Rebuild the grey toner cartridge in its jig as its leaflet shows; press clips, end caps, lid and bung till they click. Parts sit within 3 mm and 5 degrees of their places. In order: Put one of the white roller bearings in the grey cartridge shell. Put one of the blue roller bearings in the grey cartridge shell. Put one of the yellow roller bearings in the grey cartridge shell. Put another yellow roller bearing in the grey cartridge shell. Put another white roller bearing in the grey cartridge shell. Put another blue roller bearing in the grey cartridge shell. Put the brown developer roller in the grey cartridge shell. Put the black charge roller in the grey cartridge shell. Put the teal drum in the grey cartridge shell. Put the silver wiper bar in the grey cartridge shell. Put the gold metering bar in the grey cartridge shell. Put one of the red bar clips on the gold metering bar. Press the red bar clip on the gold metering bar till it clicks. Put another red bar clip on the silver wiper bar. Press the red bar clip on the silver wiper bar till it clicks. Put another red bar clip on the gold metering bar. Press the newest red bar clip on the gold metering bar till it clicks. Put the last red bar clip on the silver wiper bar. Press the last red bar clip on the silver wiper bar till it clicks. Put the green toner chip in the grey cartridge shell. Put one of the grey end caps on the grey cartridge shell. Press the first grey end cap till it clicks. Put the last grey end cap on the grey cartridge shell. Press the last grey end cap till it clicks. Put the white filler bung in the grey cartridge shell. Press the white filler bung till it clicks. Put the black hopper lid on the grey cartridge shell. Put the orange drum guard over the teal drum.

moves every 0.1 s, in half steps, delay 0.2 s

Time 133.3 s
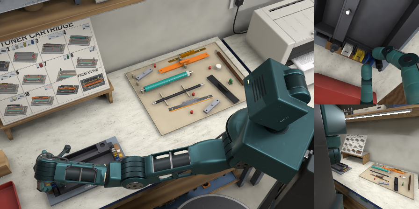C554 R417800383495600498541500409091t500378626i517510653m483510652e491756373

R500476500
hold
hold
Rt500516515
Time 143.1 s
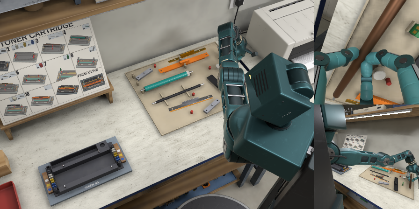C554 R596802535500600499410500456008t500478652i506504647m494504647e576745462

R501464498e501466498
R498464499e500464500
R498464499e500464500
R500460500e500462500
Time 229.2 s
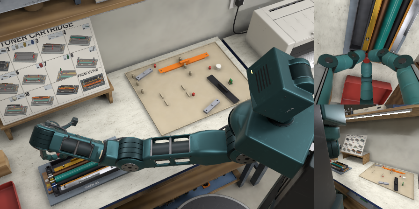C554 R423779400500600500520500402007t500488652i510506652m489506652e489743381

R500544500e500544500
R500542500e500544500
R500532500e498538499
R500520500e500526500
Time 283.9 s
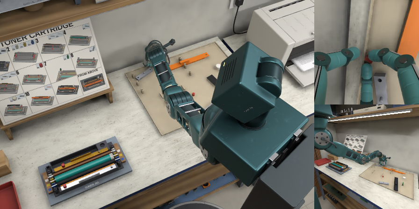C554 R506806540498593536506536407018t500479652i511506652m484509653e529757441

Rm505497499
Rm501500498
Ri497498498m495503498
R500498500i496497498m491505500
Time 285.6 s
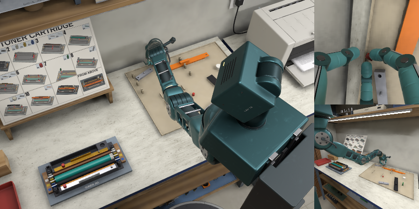C554 R507803540498593536506536407019t500479652i514508652m486508652e530758440

hold
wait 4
R494502501500492500500
R492506501500484500500
R494510501502484501500
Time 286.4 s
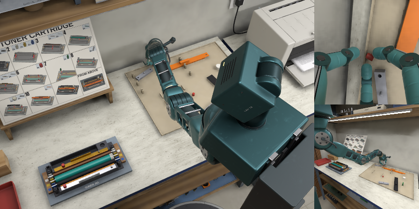C554 R507803540498593536507536407024t500478652i517510652m483510652e530758440

R497514500500488503500
R500514500
R500510500500498500500
hold
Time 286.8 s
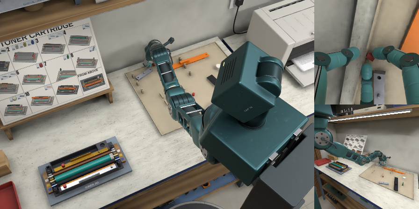C554 R505806540493593536516536408024t500478652i517510652m483510652e531758440

hold
R500500500
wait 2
Ri493496500m506496500
hold
Rm508495500
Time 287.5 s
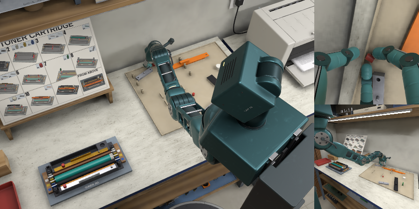C554 R505807540493593536516536408024t500478652i517510652m483510652e531758440

Rm509495499
Ri498499500m510494499
Ri497498499m509495497
Ri495497498m508496496
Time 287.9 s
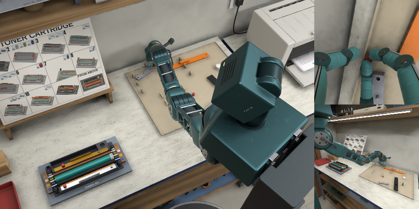C554 R505807540493593535516536408015t500478652i512507653m490506654e531758440

Ri492496496m503498496
Ri490494495m497502498
Ri489494493m493504499
Ri489494493m493504499
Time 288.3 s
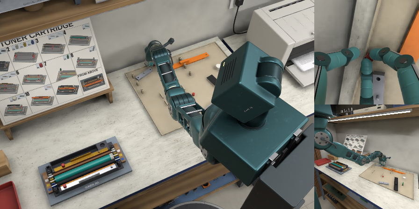C554 R505807540493593536516536408013t500479652i512507653m492505653e531758440

Rm498501498
Ri498499499m504498498
R500496500
R501492498
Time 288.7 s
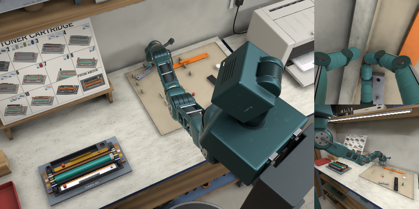C554 R506807540493593535516536408014t500479652i505503649m483510652e531758440

R501488498
R502486497
R501486498
R501490498
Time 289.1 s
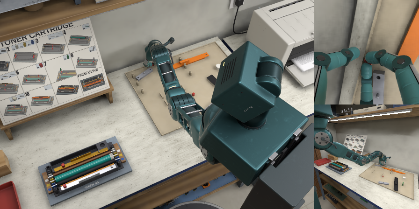C554 R506805540493593536516536408014t500479652i506504650m485509652e532759440

hold
hold
hold
R500494500
R500488500
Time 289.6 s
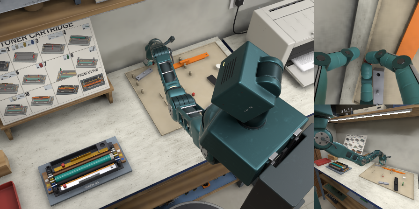C554 R506803539493593536516536408014t500479652i506504650m485509652e532759440

R498484499
R500482497
R502478487500502500500
R507478473498506499500
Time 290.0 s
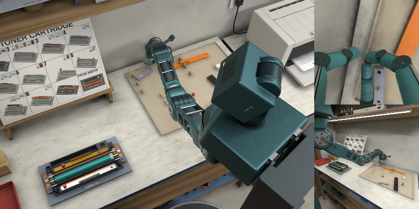C554 R506801539493593536516536408014t500479652i506504650m485509652e532759440

R513484458498510499500
R518492449500514500500
R522498446500518500500
R525500449500520500500
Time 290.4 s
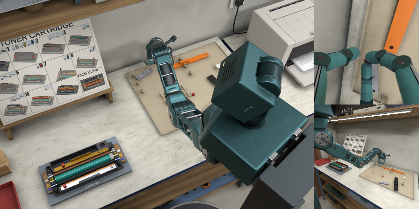C554 R508797533495593536511536407014t500479652i506504650m485508652e532764436

R528502451498524499500
R531502451498526499500
R531500451498526499500
R532500452498526499500
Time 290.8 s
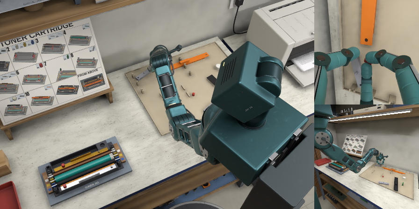C554 R513797521501593536496536407014t500479652i506504650m485508652e533772427

R533500455500526500500
R534500456500528500500
R533502455498528499500
R533502455498528499500
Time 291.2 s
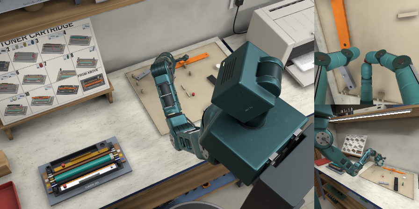C554 R520797511507593536478536409014t500479652i506504650m485508652e534778420

R534500453498528499500
R532500452498528499500
R530500452498528499500
R530500452498528499500
